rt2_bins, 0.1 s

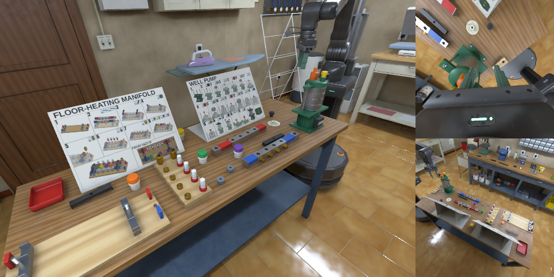R 613 -8 1074, 1 0 -100, -77 -64 0, 43. Base. Camera 1655 383 1297, -59 -61 -52, -70 71 -4

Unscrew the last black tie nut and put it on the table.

0 122 144 136 129 128 119 155 128 128 128
